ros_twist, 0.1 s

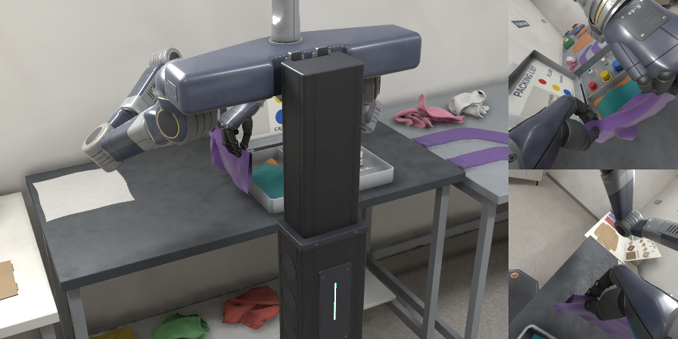R 305 1 183, 0 1 -100, -1 100 1, 0, tips 16 37 125, 24 48 125, 8 49 127, -10 43 56, -22 42 51. L 466 3 192, 0 -1 -100, -1 100 -1, 0, tips 15 -45 122, 23 -57 125, 6 -58 123, -11 -43 56, -22 -42 51. Base. Camera -1145 629 924, 81 -38 -45, -44 -90 -3

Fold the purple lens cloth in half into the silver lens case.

right_twist: {linear: {x: 0.004, y: -0.030, z: 0.003}, angular: {x: -0.07, y: 0.01, z: 0.00}}
right_gripper: {position: 0.000}
right_thumb: {thumb_x: 0.000, thumb_y: 0.000, thumb_z: 0.000}
right_index: {index_x: 0.000, index_y: 0.000, index_z: 0.000}
right_middle: {middle_x: 0.000, middle_y: 0.000, middle_z: 0.000}
right_ring: {ring_x: 0.000, ring_y: 0.000, ring_z: 0.000}
right_little: {little_x: 0.000, little_y: 0.000, little_z: 0.000}
left_twist: {linear: {x: 0.000, y: -0.038, z: 0.001}, angular: {x: 0.00, y: 0.00, z: 0.00}}
left_gripper: {position: 0.001}
left_thumb: {thumb_x: 0.000, thumb_y: 0.000, thumb_z: 0.000}
left_index: {index_x: 0.000, index_y: 0.000, index_z: 0.000}
left_middle: {middle_x: 0.000, middle_y: 0.000, middle_z: 0.000}
left_ring: {ring_x: 0.000, ring_y: 0.000, ring_z: 0.000}
left_little: {little_x: 0.000, little_y: 0.000, little_z: 0.000}
cmd_vel: {linear: {x: 0.000, y: 0.000}, angular: {z: 0.00}}
